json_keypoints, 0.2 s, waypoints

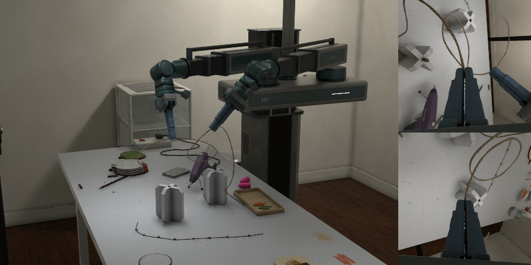R 376 -676 980, 51 -2 -86, 86 8 51, 1. L 430 -546 1011, 5 -68 -73, -5 -73 68, 2. Camera 2071 -1219 1446, -91 34 -25, 35 93 -1
{"right": {"points": [314.2, -673.1, 1083.2, 366.8, -676.4, 974.9, 385.1, -674.8, 985.8]}, "left": {"points": [424.5, -464.0, 1098.8, 429.5, -553.9, 1018.7, 430.5, -538.1, 1003.9]}}

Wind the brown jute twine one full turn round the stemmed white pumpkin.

{"right": {"points": [295.0, -636.8, 1086.8, 353.1, -644.3, 981.6, 369.8, -643.7, 992.6]}, "left": {"points": [407.7, -441.4, 1099.4, 418.0, -530.1, 1018.6, 418.3, -515.2, 1004.8]}}
